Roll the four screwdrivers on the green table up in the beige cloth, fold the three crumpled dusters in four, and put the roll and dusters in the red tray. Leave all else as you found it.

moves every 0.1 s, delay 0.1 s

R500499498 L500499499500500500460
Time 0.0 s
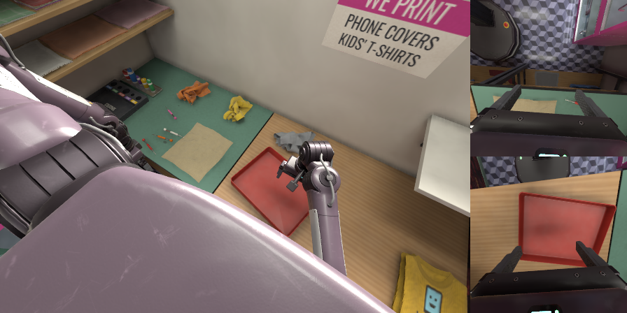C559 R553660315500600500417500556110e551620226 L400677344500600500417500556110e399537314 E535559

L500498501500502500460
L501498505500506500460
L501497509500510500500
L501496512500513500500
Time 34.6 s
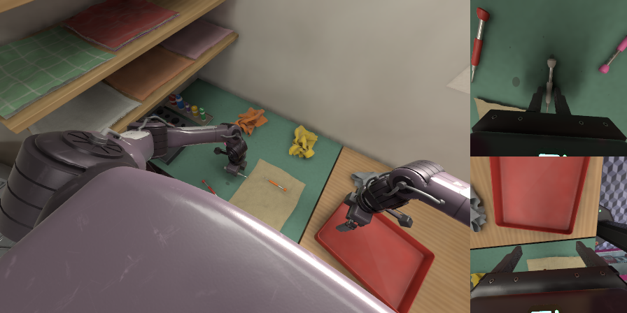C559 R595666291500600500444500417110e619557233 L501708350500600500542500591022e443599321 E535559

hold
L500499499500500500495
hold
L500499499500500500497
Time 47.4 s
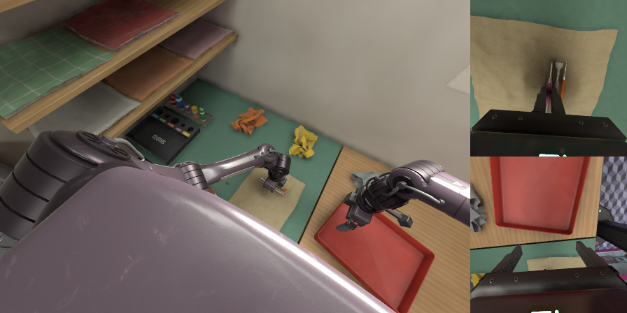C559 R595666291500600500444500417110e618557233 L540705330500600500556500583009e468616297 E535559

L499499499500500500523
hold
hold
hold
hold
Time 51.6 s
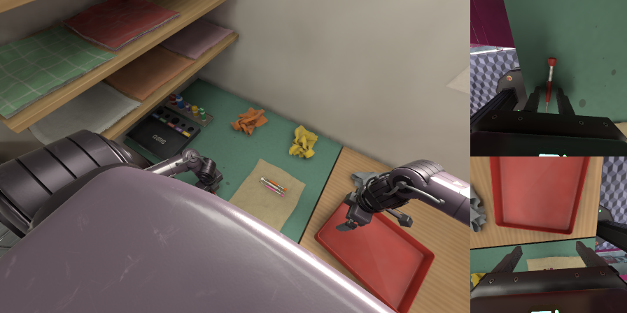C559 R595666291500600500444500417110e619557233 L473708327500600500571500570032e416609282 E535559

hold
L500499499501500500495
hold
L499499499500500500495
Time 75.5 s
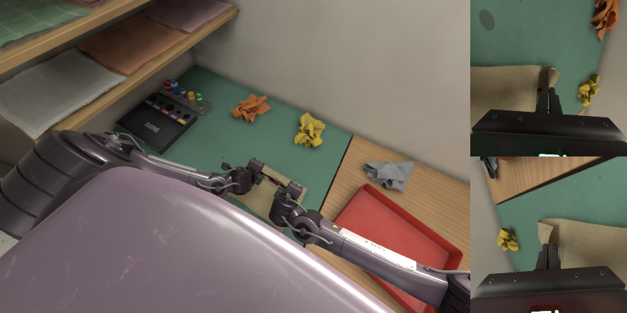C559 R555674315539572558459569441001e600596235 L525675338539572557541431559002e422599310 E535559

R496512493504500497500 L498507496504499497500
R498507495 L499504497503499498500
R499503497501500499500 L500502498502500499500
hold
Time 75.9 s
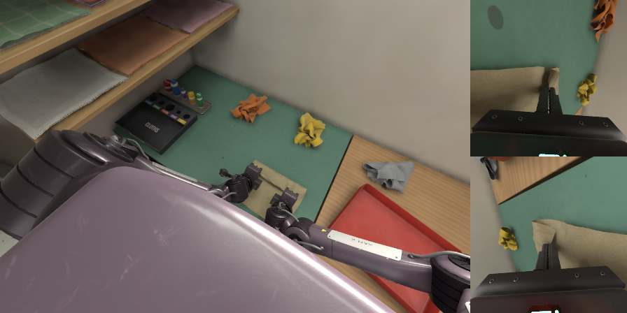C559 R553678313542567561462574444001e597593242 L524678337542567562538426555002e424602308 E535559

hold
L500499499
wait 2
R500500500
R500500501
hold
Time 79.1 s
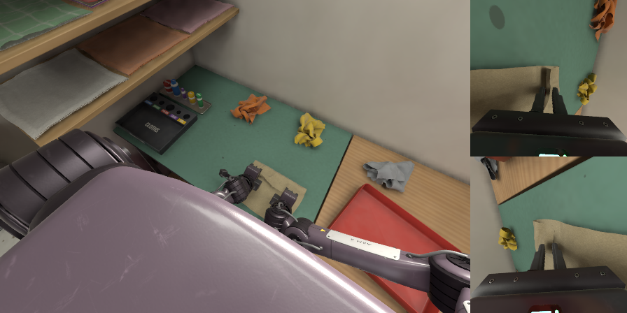C559 R553678313542567561462574444014e596593243 L524677336542567562538426555014e420610287 E535559

R494486490497500502500 L494487490497500502500
R495486493494500504500 L496486493494500504500
R497488497491500507500 L500487497491500506500
R500488499489500508500 L501488499489500508500
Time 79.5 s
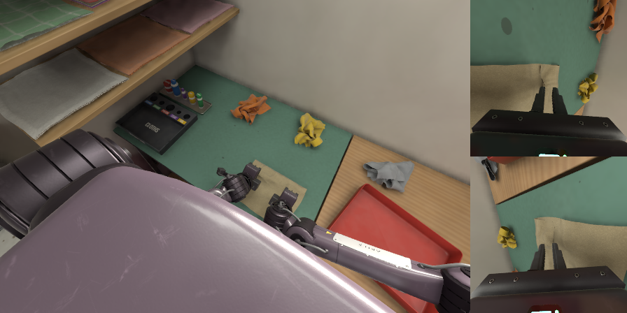C559 R551673310539572558460570441014e599594238 L522673333539571558540430559014e417608287 E535559

R501488500488500508500 L501489499488500509500
R501489501489500508500 L502489499488500508500
R502490502489500508500 L501490500488500508500
R503490504489501508500 L501492500488500509500
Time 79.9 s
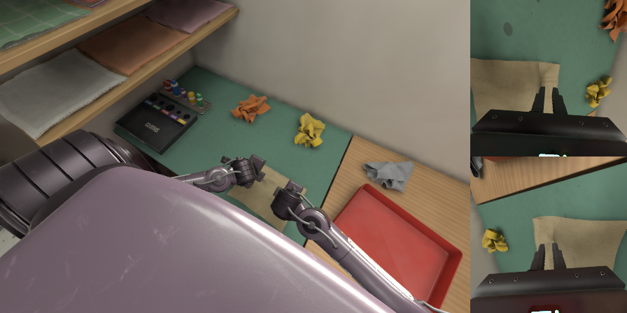C559 R550668310528587541452550428014e592608219 L522667333529586542548449571014e420611284 E535559

R504492504489501508500 L501494501488500509500
R505493505489501508500 L503495502488500508500
R506494506488501508500 L504495502488500508500
R506495508488500508500 L504495503489500508500
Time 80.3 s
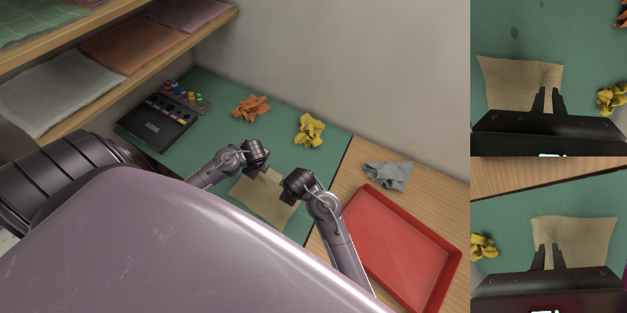C559 R552665313516596525446530421014e569620213 L523665335517595525553470579014e439621269 E535559

R506497509489500508500 L505497504489500508500
R505498508491501506500 L504498504491500507500
R503498506494501503500 L503498502494500505500
R502498502497500501500 L502498500497500502500
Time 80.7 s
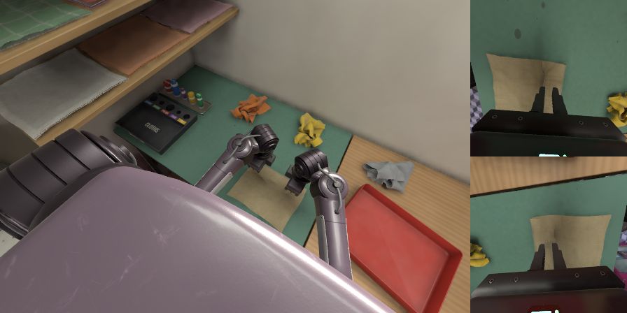C559 R554664316506599509444510418014e552621222 L525664336506599509556489582014e458623267 E535559

hold
L500499499500500500500
hold
R500499500
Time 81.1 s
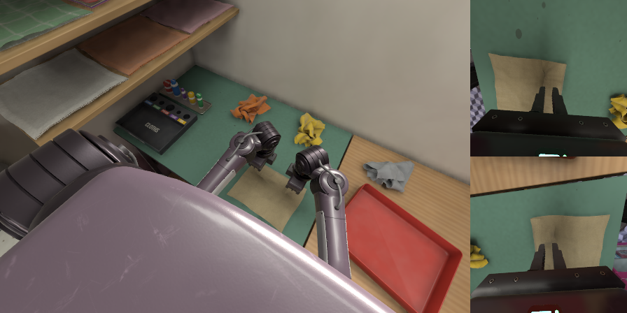C559 R554664317505600507444509418014e551620225 L525664337505600507556491582014e461623268 E535559

hold
hold
R500499500
L500500499
hold
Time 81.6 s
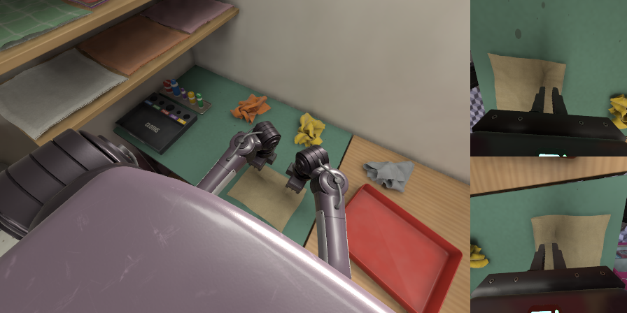C559 R554664317505600507444509418014e551620225 L525664337505600507556491583014e461623268 E535559

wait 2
R500500499
Re501495502 Le499496502
Re503490501 L499500499e497491503
Re506486500 Le496486504
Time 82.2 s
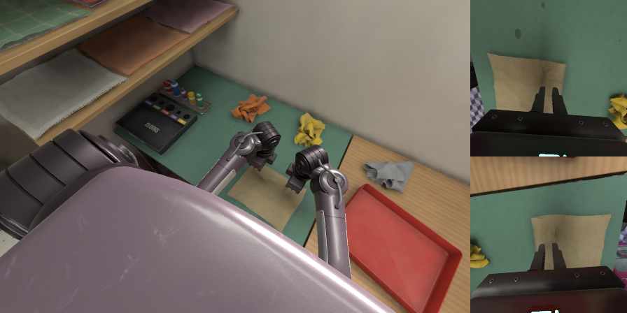C559 R554665317505600507444509418014e551620225 L525664337505600507556491583014e461623269 E535559

Re507484499 L500500499e496484505
Re507482500 Le496482505
Re508481500 Le496481505
Re507481501 Le496481505
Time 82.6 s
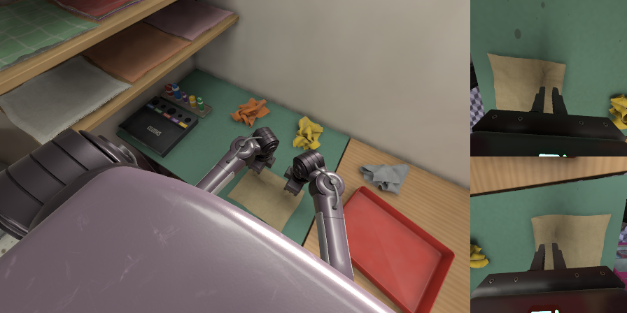C559 R554671317505600507444509418014e554620225 L525672337505600507556491582014e459623270 E535559

Re507482502 Le496483506
Re506484502 Le497485505
R500499498e504487502 L500498499e499488504
Re502491502 Le500492503
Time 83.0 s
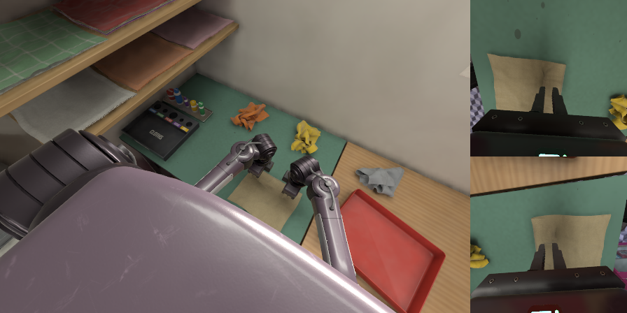C559 R554679317506600507444509418014e557620225 L525679337505600508556491582014e457623271 E535559

hold
hold
hold
Re503498505
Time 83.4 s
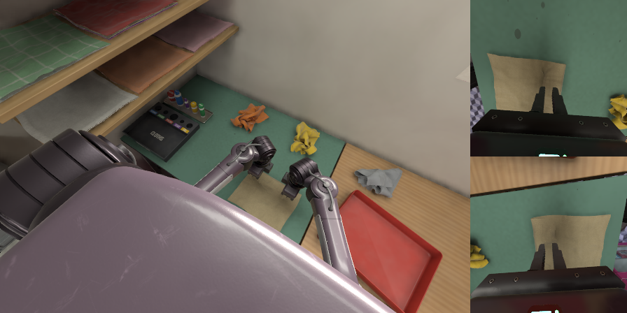C559 R554681317505600507444509418014e558620225 L525681337505600508556491582014e456623272 E535559

Re507496509
Re510494511
Re511494513
R500499500500500501500e513493514
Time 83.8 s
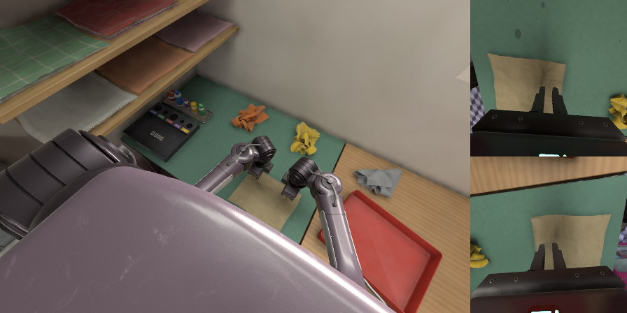C559 R554681317506600507444509418014e561619227 L525681337505600507556491582014e456623272 E535559

Re515491515
Re517490516
Re519488516
Re521486516
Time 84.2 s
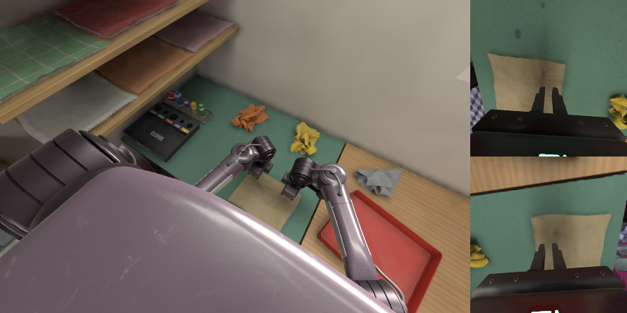C559 R554681317505600507444509418014e567615233 L525681337505600507556491583014e456623272 E535559

Re522484517
Re523483516
R500498499e522481516
Re521479516
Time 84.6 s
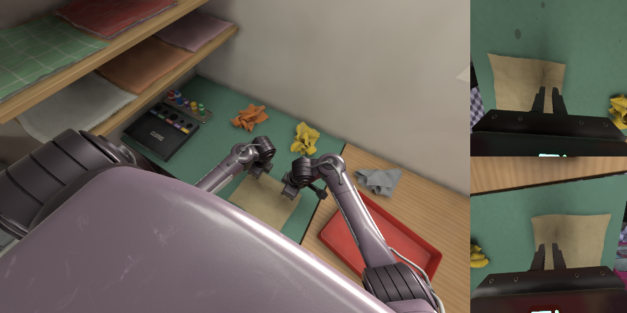C559 R554681317505600507444509418014e577609239 L525681337505600507556491583014e456623272 E535559

Re519478517
Re517477517
Re515475517
Re513474517
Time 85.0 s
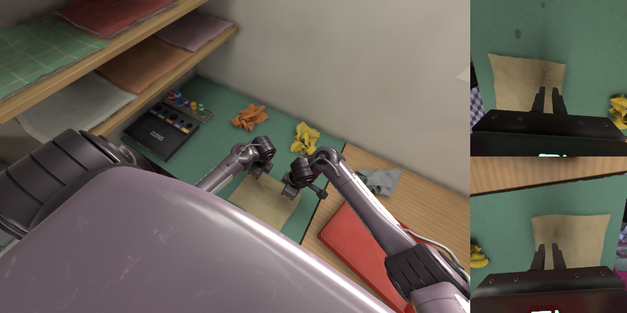C559 R554681317505600507444509418014e585599246 L525681337505600507556491582014e456623272 E535559

Re511473517
Re507479514
R500499499
R500499498500500500500
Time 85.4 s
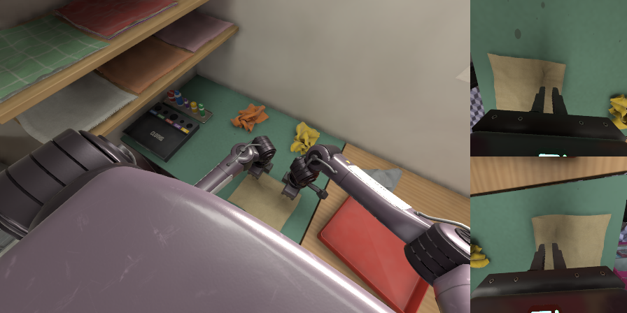C559 R554681317505600507444509418014e590588253 L525681337505600507556491583014e456622271 E535559

R500499498
hold
hold
hold
Le502499509
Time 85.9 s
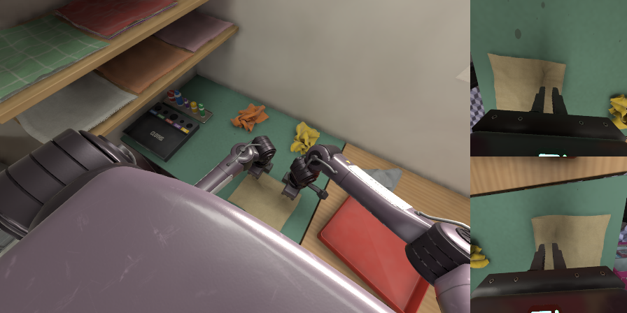C559 R554681317505600507444509418014e590588253 L525681337505600507556491582014e456623272 E535559

Le502498514
Le503498514
Le504499514
Le503499516
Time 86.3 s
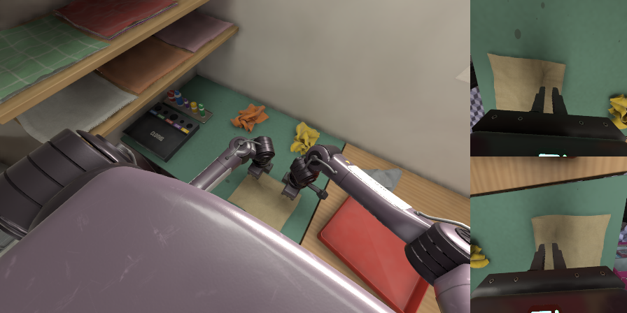C559 R554681317505600507444509418014e590588253 L525681336505600508556491583014e456622275 E535559

Le503498518
Le502496520
Le501495522
Le499494525
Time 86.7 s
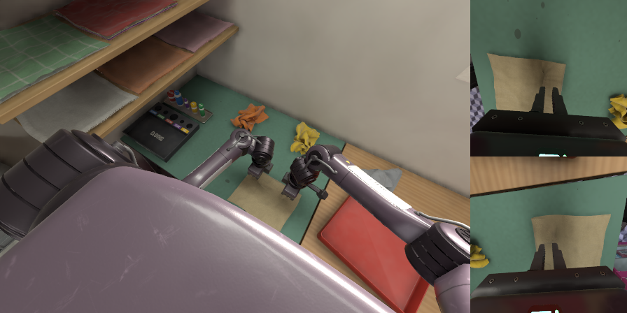C559 R554681317505600507444509418014e590588253 L525681337505600508556491582014e456621283 E535559

Le497492528
Le495490531
L500499499e493488532
Le493485533
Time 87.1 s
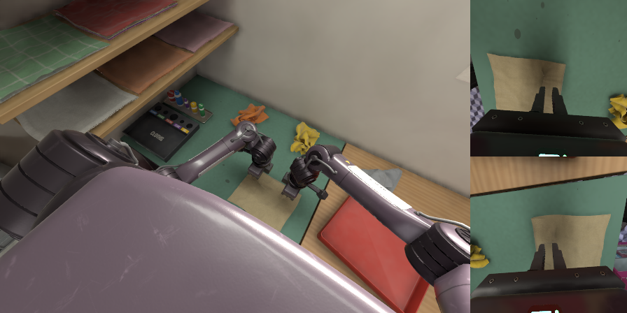C559 R554681317505600507444509418014e590588253 L525681336505600508556491582014e454618294 E535559

Le493482533
Le494481532
Le496479531
Le498478530
